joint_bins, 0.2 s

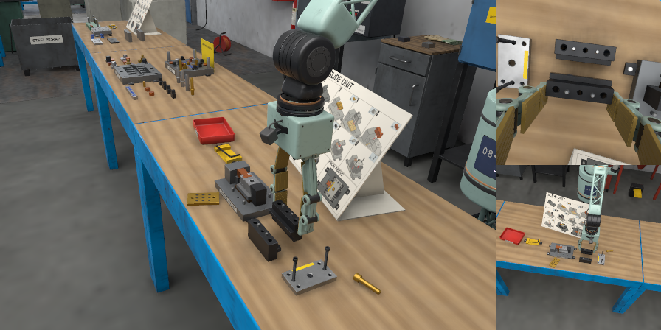R joints -3 51 88 -1 42 4, 900 37 78, -2 -1 -100, -1 -100 1, 95. Torso joints 165. Camera 1316 643 580, -40 -79 -47, -90 44 1

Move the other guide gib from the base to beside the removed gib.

128 133 129 128 123 128 124 128
